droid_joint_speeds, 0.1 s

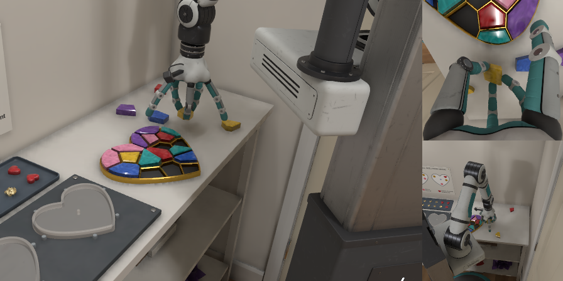R joints -37 44 118 -1 18 46, 412 262 59, 0 0 -100, 99 -15 0, 36, tips 0 -25 146, 95 -30 143, 16 21 146, -16 22 146, -95 -31 142. Torso joints 789. Base. Camera -563 519 535, 83 -29 -48, -26 -96 12

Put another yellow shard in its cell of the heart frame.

[-0.24, -0.04, 0.10, 0.07, -0.04, -1.53, 0.86, 0.000, 0.000, 0.000, 0.000, 0.000, 0.000, 0.000, 0.000, 0.000, 0.000, 0.000, 0.000, 0.012, 0.009, 0.006, 0.000, 0.000, 0.000, 0.00]
